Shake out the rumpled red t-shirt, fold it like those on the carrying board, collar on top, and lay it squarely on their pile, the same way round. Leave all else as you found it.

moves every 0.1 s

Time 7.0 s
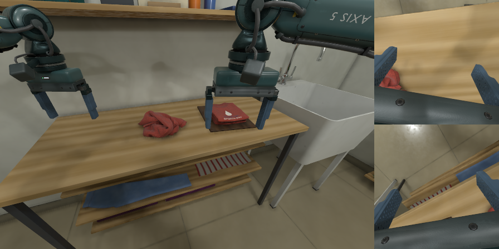C533 R528545323500600499400500502110e594502291 L419549342500600500400500503110e385508276 E502533

hold
E499510
E498536
E497568
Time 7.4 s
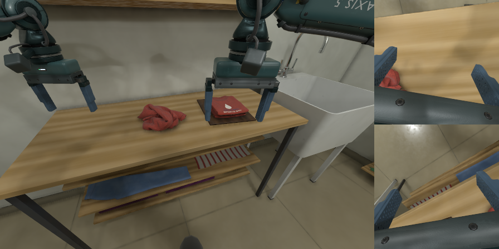C535 R528544324500600499400500502110e594502291 L419548342500600500400500503110e384508276 E501535

E495593
E495598
E496582
hold
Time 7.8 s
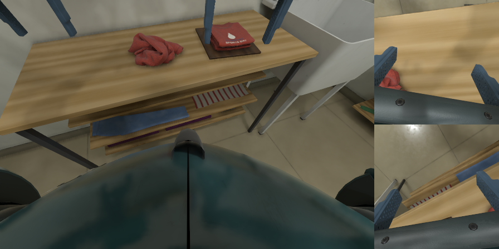C559 R526537330500600499400500500110e592494299 L417541347500600500400500501110e383500280 E500559

hold
hold
hold
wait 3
E500497
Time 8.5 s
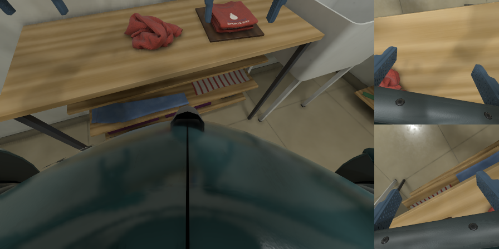C562 R526536331500600499400500500110e592494300 L417540347500600500400500501110e383500281 E500562

E500478
E500449
E500425
E500419
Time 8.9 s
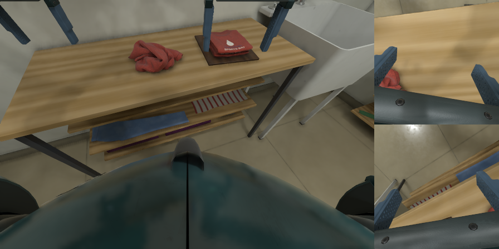C553 R526539328500600499400500500110e592496297 L417543345500600500400500500110e383502278 E500553

E500437
hold
hold
hold
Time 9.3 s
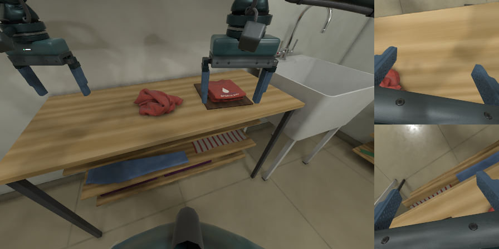C540 R525542325500600499400500500110e592500295 L417546341500600500400500500110e383506275 E500540

hold
hold
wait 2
B504501503
B514505512
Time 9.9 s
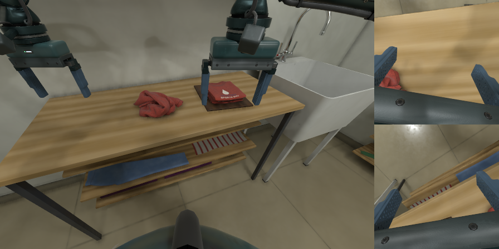C540 R525542325500600499400500500110e592500295 L417546341500600500400500500110e383506275 E500540

B527510525
B539514536
B549518545
B554521550
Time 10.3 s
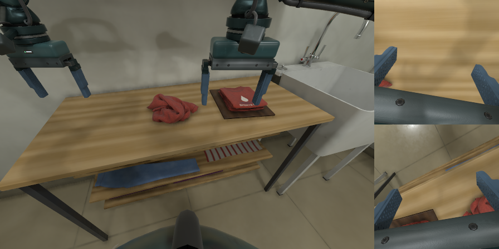C540 R525542325500600499400500500110e592500295 L417546341500600500400500500110e383506275 E500540

B557522553
B557522553
B552520548
B544517541
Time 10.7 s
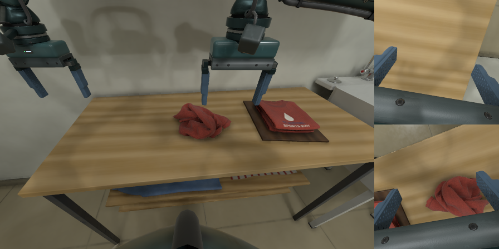C540 R525542325500600499400500500110e590500298 L417547341500600500400500500110e382506275 E500540

B533512531
B521508520
hold
hold
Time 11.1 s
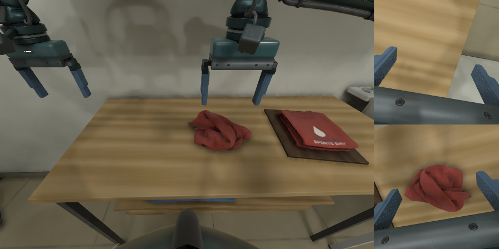C540 R525542325501600499400501500110e592500294 L417547341500600500400500500110e383506274 E500540

hold
hold
hold
hold
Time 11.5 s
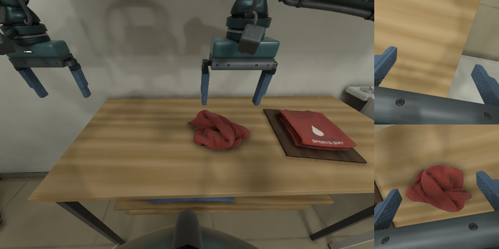C540 R525542325500600499400500500110e592500294 L417547341500600500400500500110e383506274 E500540

hold
hold
R500496500e500496500 L500496500e500496500
R500489500e500489500 L500489500e500489500
R500481500e500482500 L500481500e500482500
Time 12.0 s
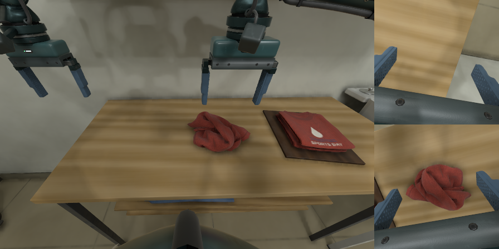C540 R525542325500600499400500500110e592501294 L417546341500600500400500500110e383507274 E500540

R500475500e499478500 L500475500e501478500
R500474500e499477499 L500474500e501477500
R500477500e500478500 L500477500e500478500
R500480500e500479500 L500479500e500479500
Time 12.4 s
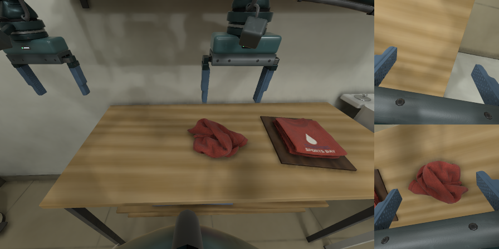C540 R525541325500600499400500500110e592500294 L417545341500600500400500500110e384507275 E500540

R500480500e500479500 L500480500e500480500
R500480500e500480500 L500480500e500480500
R500480500e500480500 L500480500e500480500
R500481500e500481500 L500481500e500480500
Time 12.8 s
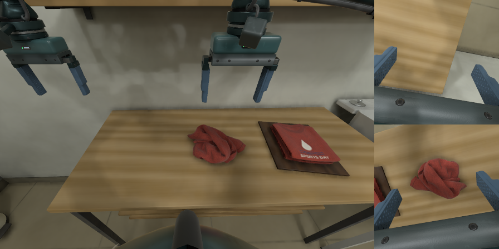C540 R525541325500600499400500500110e592500294 L417545341500600500400500500110e384506275 E500540

R500481500e500481500 L500481500e500480500
R500481500e500481500 L500481500e500481500
R500485500e501482501 L500485500e499482500
R500491500e502487501 L500492500e498487500
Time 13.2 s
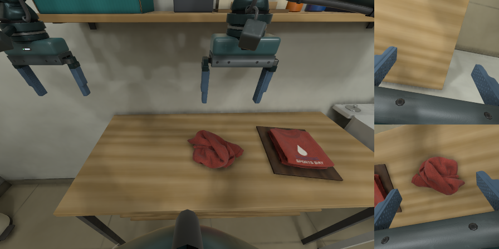C540 R525542325500600499400500500110e592501294 L417546341500600500400500500110e384506275 E500540

hold
hold
R500500500
hold
hold
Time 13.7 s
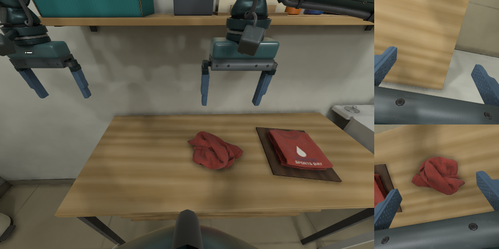C540 R525543325500600499400500500110e592500295 L417547341500600500400500500110e383506275 E500540

R502503502500504500500 L500499500
R504508504500510500496
R507513507500515500500
R509516509500516500500
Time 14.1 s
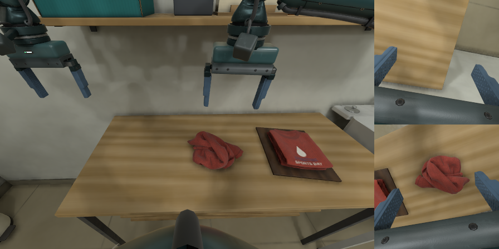C540 R527546327500600499401501513106e593501295 L417547341500600500400500500110e383506274 E500540

R510519510500516500500
R511521510500516500496
R512523512500516500500
R513525513500516500500e508508499
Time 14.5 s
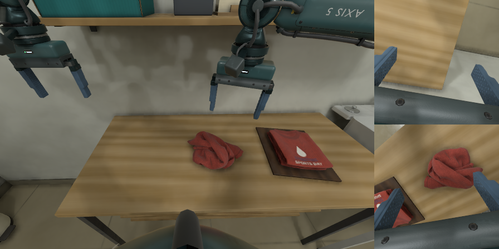C540 R532555331500600499407501536102e597505295 L417547341500600500400500500110e383506275 E500540

R514526514500516500500e507508499
R515527514501516500496e507510500
R516528515501516500500e507512501
R516530515500515500500e506512502
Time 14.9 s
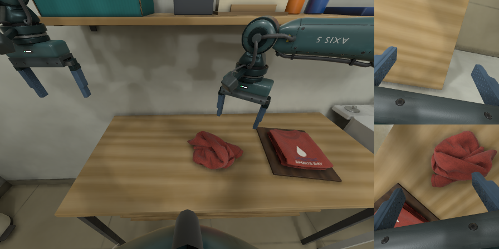C540 R538566337500600500418501557098e599509295 L417546341500600500400500500110e383506275 E500540

R516530516500515500500
R516530516500516500497
R516530516500516500500
R515530516501516500500
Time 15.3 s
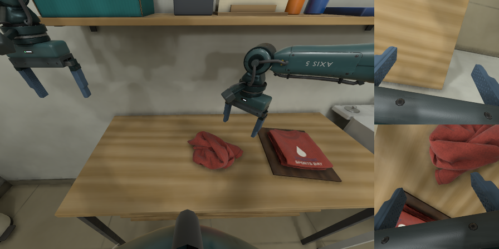C540 R545580344500600499433501575095e601515296 L417547341500600500400500500110e383506274 E500540

R515529515501516500500
R516529514500516500496
R515528514500515500500
R514527514501515500500
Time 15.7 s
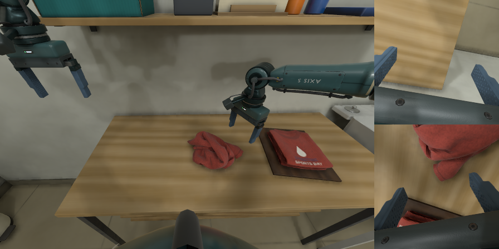C540 R551591349500600499450501587091e602521298 L417547341500600500400500500110e383506274 E500540

R513525513501516500500
R512523512500516501496e498507503
R511521511500516500500e497508504
R510519510500515500500e497509504
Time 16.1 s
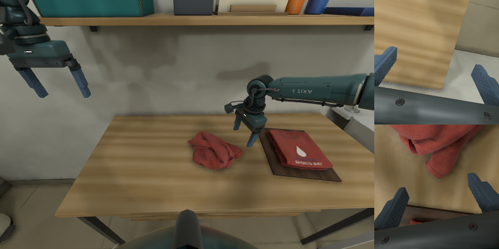C540 R557602355500600499475501597087e601526299 L417547341500600500400500500110e383506274 E500540

R508517509501515500500
R507514508501516500500
R505509505500512500500
R503504502500505500497
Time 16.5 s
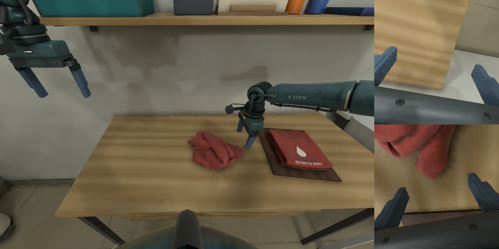C540 R560608359500600500496500600087e600529301 L417547341500600500400500500110e383506274 E500540

R501501500500501500497
hold
hold
hold
R499504500
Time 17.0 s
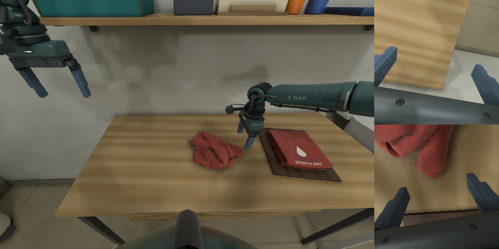C540 R560609359500600500497500600084e600529301 L417547341500600500400500500110e383506274 E500540

R498509499
R498517499
R498523498
R498526498
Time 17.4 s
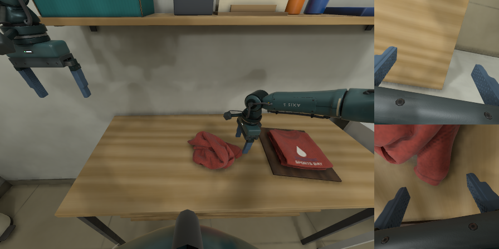C540 R559617358500600500497500600084e599532302 L417547341500600500400500500110e383506274 E500540

R497526498
R497524498
R498520499
R499515500
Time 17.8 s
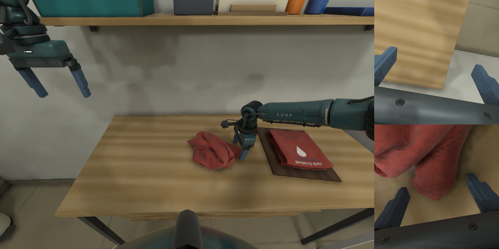C540 R558626357500600500497500600084e598537303 L417547341500600500400500500110e383506274 E500540

R500511500
R500508500
R500506500
hold
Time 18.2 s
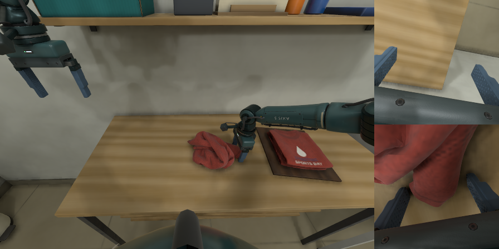C540 R558629357500600500497500600084e597539304 L417547341500600500400500500110e383506275 E500540

hold
hold
R500503500501500500496
R500504500501500500485
R500505501
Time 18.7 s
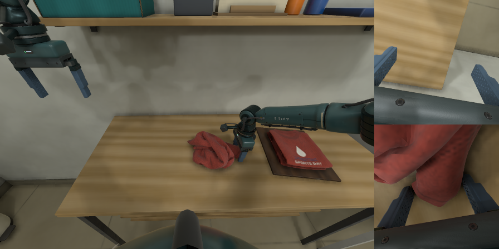C540 R558629357500600499497501600070e597539304 L417546341500600500400500500110e383506275 E500540

hold
hold
R501505502501500501488
hold
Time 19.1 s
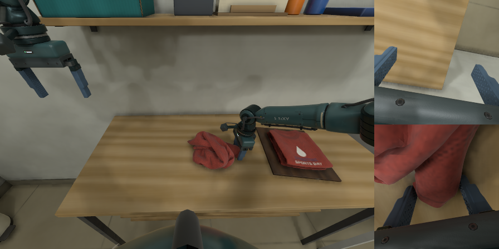C540 R558629357500600499497501600060e597540304 L417547341500600500400500500110e383506275 E500540

hold
hold
R501505501501500500490
R501505501501500500490
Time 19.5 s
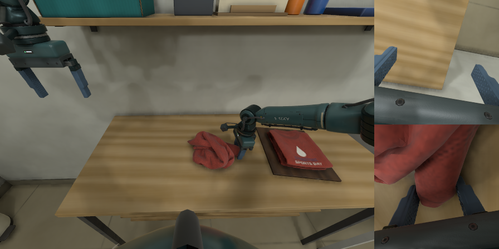C540 R558629357500600499497501600051e597540304 L417547341500600500400500500110e383506275 E500540

R500505502501500500495
hold
R500505502501500500490
hold
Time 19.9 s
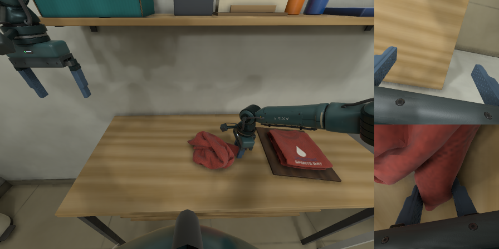C540 R558629357501600499497501600038e597539304 L417546341500600500400500500110e383506275 E500540

R501505502501500501497
hold
R501505502501500500490
hold
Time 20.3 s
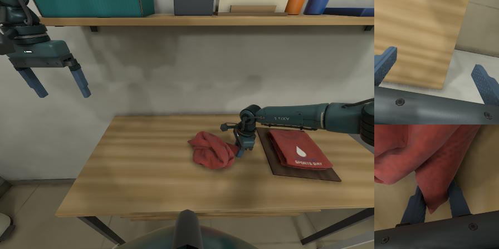C540 R558629357500600499497501600028e597540304 L417546341500600500400500500110e383506275 E500540

R501505502501500500495
hold
R501505502501500500490
hold
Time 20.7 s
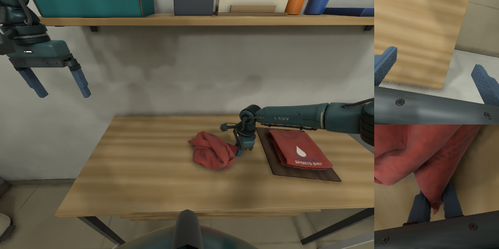C540 R558629357500600499497501600017e597539304 L417546341500600500400500500110e383506275 E500540

R500505502501499501497
hold
R501505502501500500492
R501505502501500500492
